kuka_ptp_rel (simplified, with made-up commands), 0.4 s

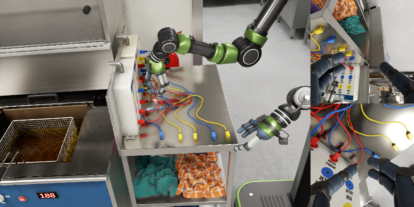R joints -15 23 92 -21 -87 -127, 634 -86 159, 3 20 -98, -79 61 10, 18, tips 0 -18 145, 12 17 147, -12 17 147. L joints -9 -47 141 -39 -50 -76, 343 206 140, 62 -29 -73, 42 91 0, 60, tips 0 39 145, 12 -38 147, -12 -38 147. Torso joints 757. Base. Camera 557 952 878, 7 -80 -60, -100 -2 -9

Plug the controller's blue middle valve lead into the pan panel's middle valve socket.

R: PTP_REL {A1 -3.81, A2 -0.14, A3 -5.29, A4 10.62, A5 11.47, A6 -19.03}
R: GRIP(18.8)
L: PTP_REL {A1 -0.03, A2 0.09, A3 -0.03, A4 0.02, A5 -0.08, A6 -0.03}
L: GRIP(60.5)
